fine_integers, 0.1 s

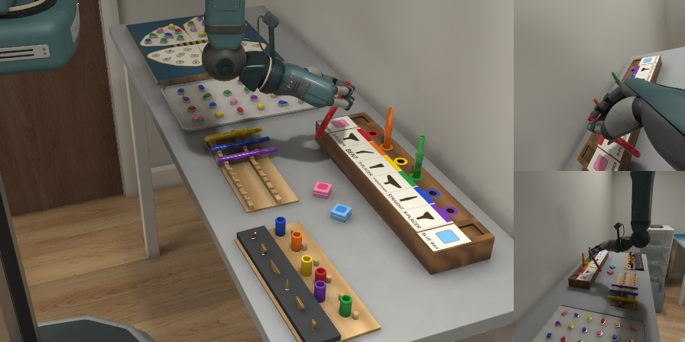R 611 -33 159, 78 51 -36, 47 -86 -20, 5, tips 15 37 124, 20 56 125, 3 57 125. Base. Camera 211 -1149 747, 17 82 -55, 98 -21 -1
61105,-3316,15912,-22428,-4052,-14468,453,1491,3697,12405,2037,5613,12525,337,5687,12512,0,0,0

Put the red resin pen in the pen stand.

64644,-3007,16920,-20299,-4657,-17598,0,1709,5210,11837,1996,4602,12130,391,5109,12248,-2,0,0
